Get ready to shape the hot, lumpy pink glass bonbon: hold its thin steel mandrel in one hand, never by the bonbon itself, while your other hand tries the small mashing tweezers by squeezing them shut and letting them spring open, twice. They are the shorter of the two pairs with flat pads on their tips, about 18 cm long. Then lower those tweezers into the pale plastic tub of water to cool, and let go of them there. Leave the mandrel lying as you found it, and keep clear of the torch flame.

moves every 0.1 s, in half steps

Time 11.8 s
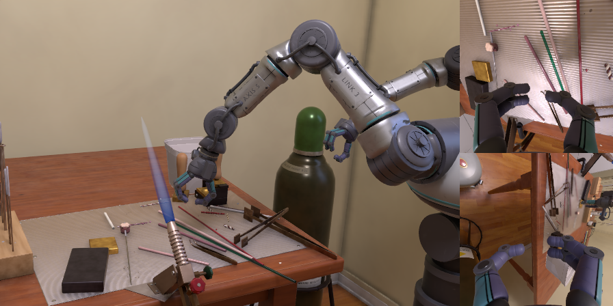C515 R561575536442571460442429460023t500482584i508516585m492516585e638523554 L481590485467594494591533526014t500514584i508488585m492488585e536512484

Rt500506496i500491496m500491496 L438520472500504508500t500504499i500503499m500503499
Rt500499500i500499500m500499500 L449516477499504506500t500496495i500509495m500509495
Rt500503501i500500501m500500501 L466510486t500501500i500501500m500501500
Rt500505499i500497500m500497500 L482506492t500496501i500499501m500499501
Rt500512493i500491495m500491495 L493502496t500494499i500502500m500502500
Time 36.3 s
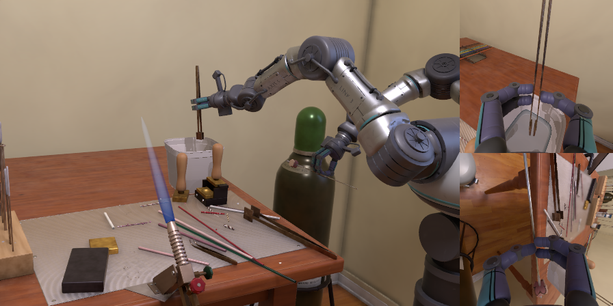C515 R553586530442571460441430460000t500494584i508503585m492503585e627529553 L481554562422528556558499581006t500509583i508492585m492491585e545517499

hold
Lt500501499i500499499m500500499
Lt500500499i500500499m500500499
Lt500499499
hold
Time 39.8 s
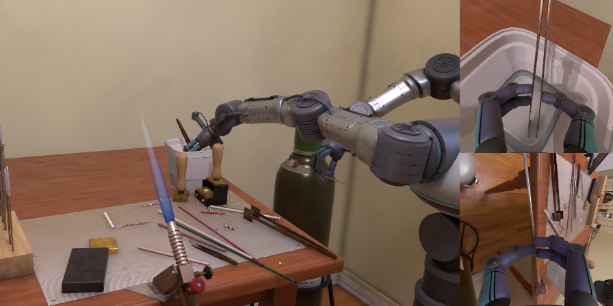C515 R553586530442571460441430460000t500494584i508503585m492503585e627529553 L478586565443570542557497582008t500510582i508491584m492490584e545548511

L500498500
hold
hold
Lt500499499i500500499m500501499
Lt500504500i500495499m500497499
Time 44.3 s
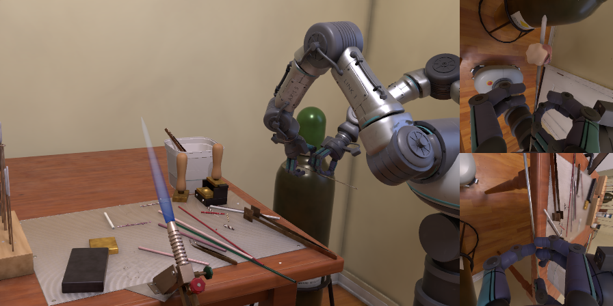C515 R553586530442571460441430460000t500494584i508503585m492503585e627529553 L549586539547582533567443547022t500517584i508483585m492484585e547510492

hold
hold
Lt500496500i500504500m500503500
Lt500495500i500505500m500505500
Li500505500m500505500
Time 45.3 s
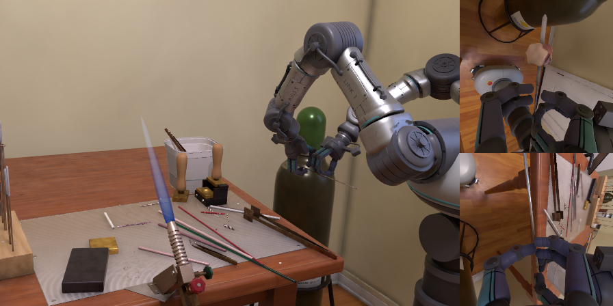C515 R553586530442571460441430460000t500494584i508503585m492503585e627529553 L549586539547582532567443547006t500510584i508493585m492493585e547510492

Lt500496500i500505500m500505500
Lt500496500i500505500m500505500
Lt500496500
Lt500495500m500500499
Lt500498498i500502498m500502498
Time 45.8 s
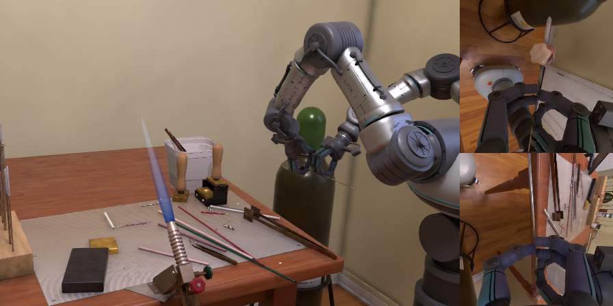C515 R553586530442571460441430460000t500494584i508504585m492503585e627529553 L549586539547582532567443547000t500506585i508497586m492497586e547510492

Lt500497496i500504497m500504497
Lt500497496i500505496m500505497
Lt500495496i500506496m500506497
Lt500494496
Rt500503498i500497499m500497499
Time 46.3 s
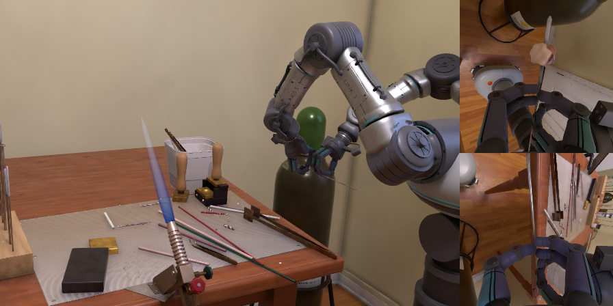C515 R553585531442571460441430460000t500494584i508504585m492503585e627529553 L549586539547582532567443547000t500507584i508497585m492497585e547510492

Rt500501500i500499500m500499500
Rt500499500i500501500m500501500
hold
Rt500498500i500502500m500502500
Rt500498500i500503500m500502500
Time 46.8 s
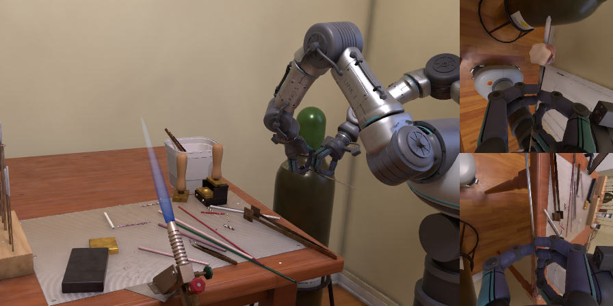C515 R553585530442571460441430460000t500493584i508504585m492504585e627529553 L549586539547582532567443547000t500507584i508497585m492497585e547510492

Rt500494500i500506500m500506500
Rt500490500i500509500m500509500
Rt500492500m500509500
Rt500496500
Rt500501500
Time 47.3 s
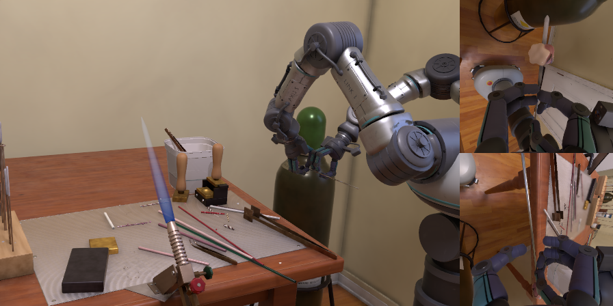C515 R553586530442571460441430460018t500484584i508513585m492513585e627529553 L549586539547582532567443547000t500507584i508497585m492497585e547510492

Rt500501500i500501499
hold
hold
hold
R502496501
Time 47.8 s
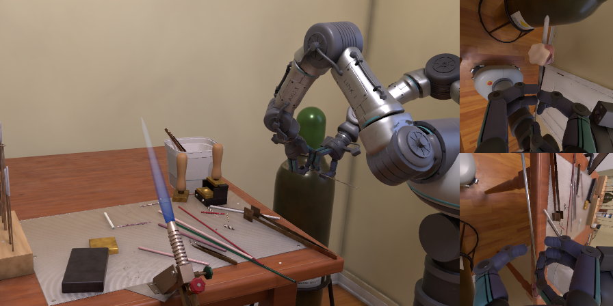C515 R553586530442571460441430460018t500485584i508514585m492514585e627529553 L549586539547582532567443547000t500507584i508497585m492497585e547510492

R507492504
R512484507
R519476512
R527468516
R527468518 L492500494499502504500
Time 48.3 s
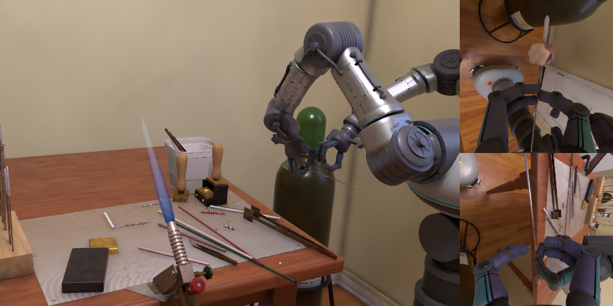C515 R557580533442571460441430460018t500485584i508514584m492514585e632525553 L549586539547582532567443547000t500507584i508497585m492497585e547510492

R522474513 L477500483498504509500
R512484507 L458502471495504514500
R505492503 L438504458493506520500
L424504449490508525500
L418504442488508528500
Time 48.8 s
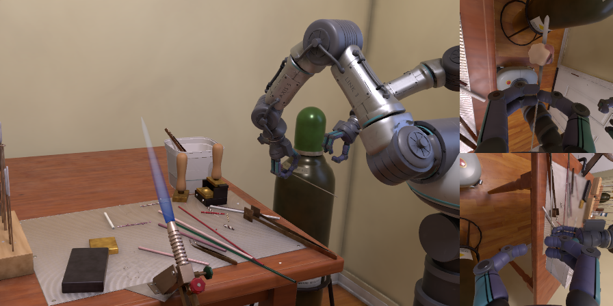C515 R560577535442571460441430460018t500485584i508514584m492514585e636523554 L535587530536590525577456546000t500507584i508497585m492497585e546509490

L415504440488510528500
L413504441488510528500
L413506441489510530500
L413506439489510530500t500493495i500507495
L415506440488508528500
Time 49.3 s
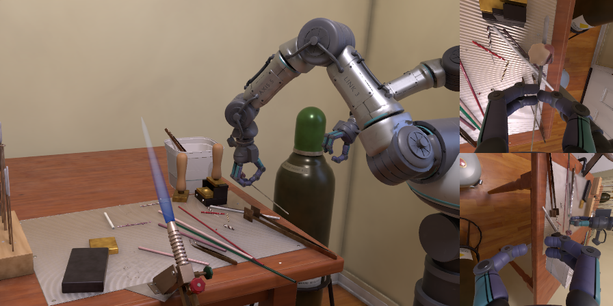C515 R560577535442571460441430460018t500485584i508514584m492514585e636523554 L511589513512598513590484541000t500507584i508497585m492497585e542510487

L418506444488508528500
L421506445488510528500
L418506444488510528500
L415506440489508530500
L413506439489508530500
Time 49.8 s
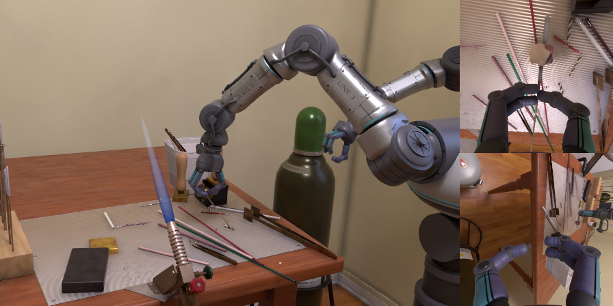C515 R560577535442571460441430460018t500485584i508514584m492514585e636523554 L488591497486599502593512534000t500507584i508497585m492497585e535513485

L416506442488510528500
L419508448490510525500
L425512455493506520500
L434516465494504516500
L442520475495504512500
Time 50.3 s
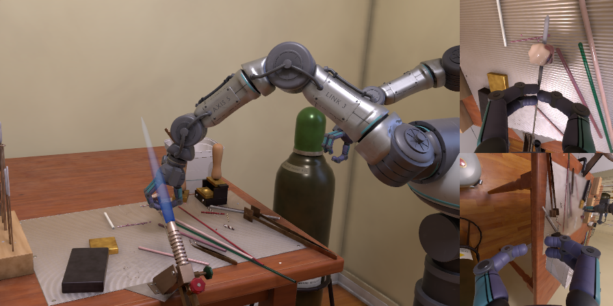C515 R560577535442571460441430460018t500485584i508514584m492514585e636523554 L466594484466594495590534526000t500507584i508497585m492497585e526522481

L446524480496504509500
L450526479498502509500
L460526479
L474526480499502502500
L487526481
